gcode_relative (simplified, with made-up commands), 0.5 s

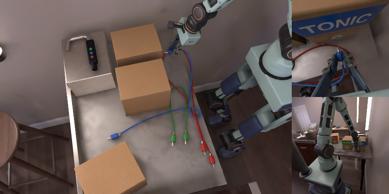R 391 -232 921, 31 -18 -93, -3 -98 18, 19. Base. Camera 638 401 1853, -7 -42 -90, -97 25 -4

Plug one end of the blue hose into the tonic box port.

G91 G1 X7.9 Y-2.8 Z1.9 A0.0 B0.0 C0.5 S0.0
